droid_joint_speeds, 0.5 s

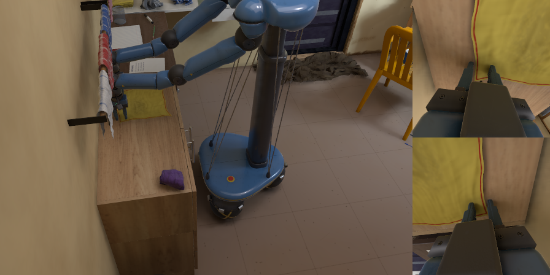R joints -9 50 38 0 -89 -81, 680 -121 813, -4 0 -100, 100 0 -4, 30. L joints -13 50 38 0 -90 -76, 670 76 814, -4 0 -100, -100 -1 4, 36. Torso joints 630. Base. Camera 507 1588 2124, -13 -70 -71, -98 17 1

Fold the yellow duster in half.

[0.00, -0.02, 0.06, 0.00, -0.03, 0.00, 0.76, 0.00, -0.01, 0.02, 0.00, -0.01, 0.00, 0.78, 0.000, 0.000, 0.000, 0.000]
